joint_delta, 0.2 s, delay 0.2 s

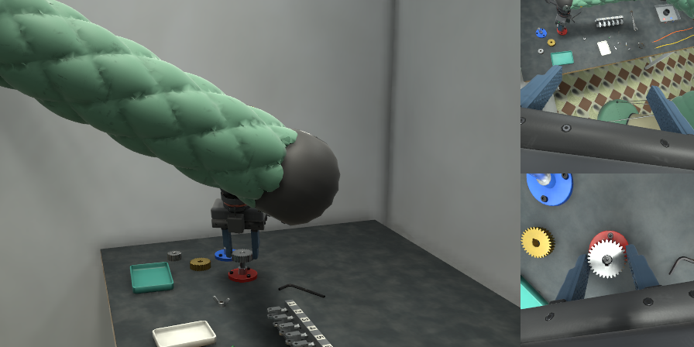R joints 40 52 -58 93 -126 68 -154, 801 -387 59, 25 5 -97, 17 -98 0, 47. L joints 151 45 -126 143 -51 25 -3, 451 8 638, 11 -67 -73, -98 -20 4, 110. Torso joints 919. Camera -383 -874 530, 91 34 -23, 35 -94 -1

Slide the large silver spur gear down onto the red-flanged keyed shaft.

R497496497492498493498486
